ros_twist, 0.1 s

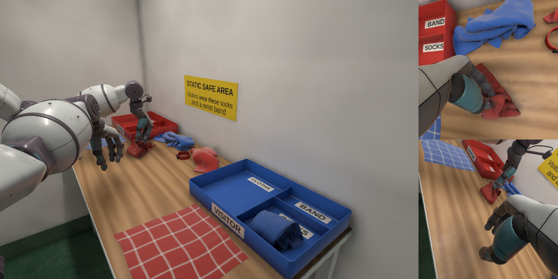R 511 -54 97, 0 0 -100, 70 71 0, 42, tips 21 26 153, 30 89 155, 6 89 155. L 701 175 58, -47 -30 -83, -70 -44 56, 0, tips 19 -48 154, 33 -65 155, 5 -66 155. Base. Camera 382 -884 477, 54 76 -36, 82 -57 1

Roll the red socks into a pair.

right_twist: {linear: {x: 0.000, y: 0.000, z: 0.000}, angular: {x: 0.00, y: 0.00, z: 0.00}}
right_gripper: {position: 0.042}
right_thumb: {thumb_x: 0.000, thumb_y: 0.000, thumb_z: 0.000}
right_index: {index_x: 0.000, index_y: 0.000, index_z: 0.000}
right_middle: {middle_x: 0.000, middle_y: 0.000, middle_z: 0.000}
left_twist: {linear: {x: 0.031, y: 0.021, z: -0.024}, angular: {x: -0.12, y: 0.20, z: 0.13}}
left_gripper: {position: 0.000}
left_thumb: {thumb_x: 0.000, thumb_y: 0.000, thumb_z: 0.000}
left_index: {index_x: 0.000, index_y: 0.000, index_z: 0.000}
left_middle: {middle_x: 0.000, middle_y: 0.000, middle_z: 0.000}
cmd_vel: {linear: {x: 0.000, y: 0.000}, angular: {z: 0.00}}
